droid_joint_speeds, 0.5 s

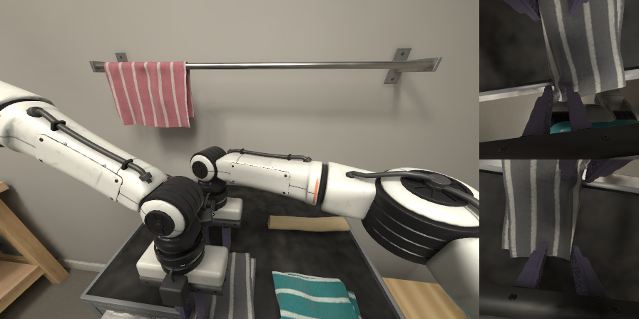R joints 97 -16 -96 64 105 -89 -109, 387 147 983, -11 -3 -99, -14 99 -1, 40. L joints 131 36 -126 138 114 -60 92, 262 140 992, -10 -2 -99, 14 -99 1, 22. Torso joints 402. Base. Head 15 28. Camera 158 24 1399, 85 23 -47, 26 -97 0

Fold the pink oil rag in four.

[0.01, 0.01, 0.02, 0.00, 0.01, -0.01, -0.01, 0.69, 0.01, 0.00, 0.02, -0.01, 0.03, -0.02, -0.01, 0.69, 0.000, 0.000, 0.000, 0.000, 0.00, 0.00]
